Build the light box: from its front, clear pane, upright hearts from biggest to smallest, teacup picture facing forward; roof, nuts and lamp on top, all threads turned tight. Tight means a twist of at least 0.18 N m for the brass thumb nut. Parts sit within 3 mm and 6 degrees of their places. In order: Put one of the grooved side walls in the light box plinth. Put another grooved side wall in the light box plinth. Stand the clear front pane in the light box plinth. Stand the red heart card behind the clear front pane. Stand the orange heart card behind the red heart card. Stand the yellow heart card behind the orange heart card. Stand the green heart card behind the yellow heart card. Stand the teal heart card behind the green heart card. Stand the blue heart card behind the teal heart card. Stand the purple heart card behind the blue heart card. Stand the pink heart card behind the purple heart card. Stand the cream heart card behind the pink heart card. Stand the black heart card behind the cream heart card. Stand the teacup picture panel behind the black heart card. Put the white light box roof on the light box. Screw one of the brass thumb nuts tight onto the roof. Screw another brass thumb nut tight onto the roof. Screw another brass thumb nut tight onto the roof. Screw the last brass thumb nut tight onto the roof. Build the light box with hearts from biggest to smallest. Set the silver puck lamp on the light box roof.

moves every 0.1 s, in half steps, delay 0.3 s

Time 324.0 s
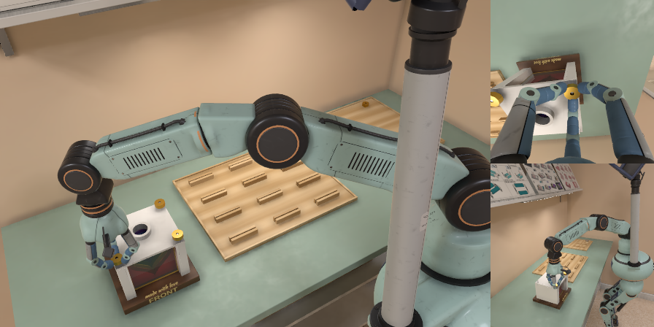C538 R427679396501600500403501526019t500482646i515509646m486510646e512602398

R499498498501608502500
R500498500501604502500
R500498500498604501500
R499498498498606501500i489492495m510491494
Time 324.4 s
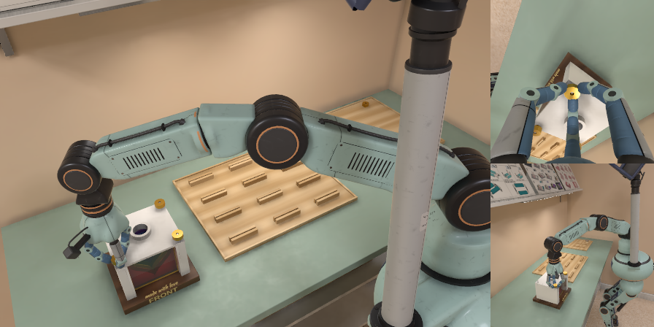C538 R427679396501600500459500591019t500482646i515509646m486510646e512602398

R499498498500608500500
R500498500500604500500
R500498500500604500500
R500498500500606500500
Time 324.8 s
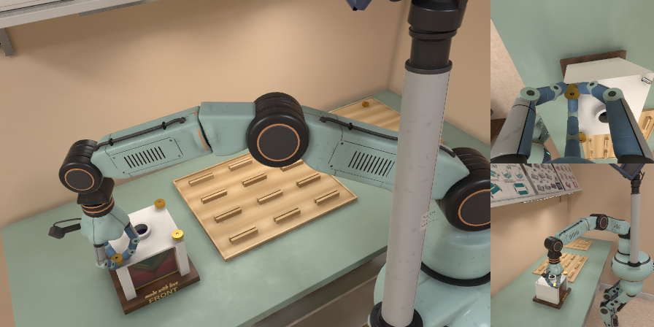C538 R427679396500600499537501593019t500482646i515510647m485510646e512601399

R500498500500606500500
R500498500500586500500
R500498500500544500500
Rt499509496i491493495m508491495
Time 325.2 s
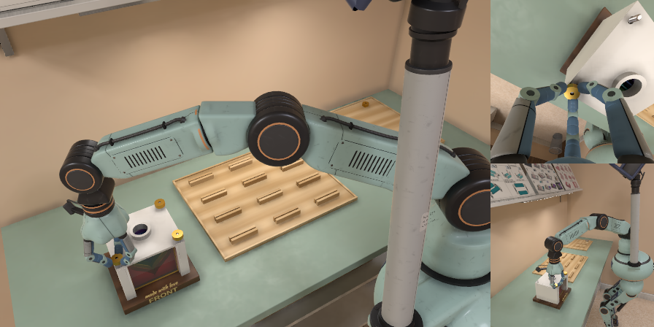C538 R427679396500600499592500539019t500482646i515509647m485510646e513601399

Rt500508497i493495496m507493496
hold
Rt500505498i496497498m504496498
Rt500501500i499500500m501500500
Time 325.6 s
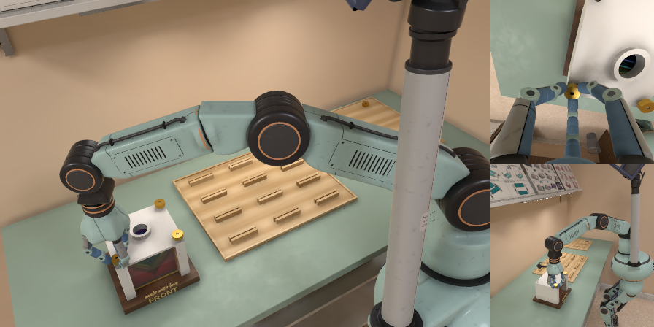C538 R428679396500600499598500521020t500482647i515509647m485510646e513601399

R500498500500494500500t500498500i502501500m498501500
R500500500500482500500t500496500i503502500m497502500
R500500500500458500500t500494499i506503499m495502499
R500500500500420500500i505502500
R500500500500392500500t500498500i503501500
R500502500500382500500m498500500
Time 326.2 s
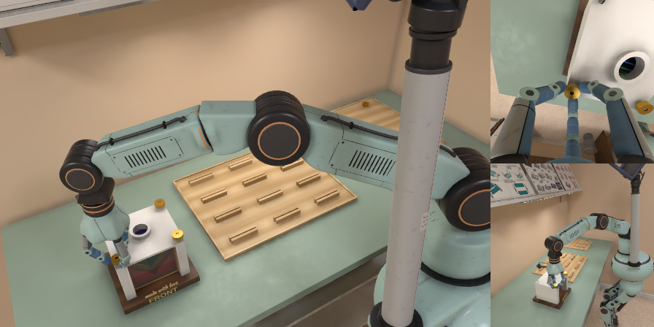C538 R427679396500600499595500531025t500479647i517511647m483511647e513601399

R500500500500380500500
R500500500500382500500
R500500500500382500500
R500500500500380500500
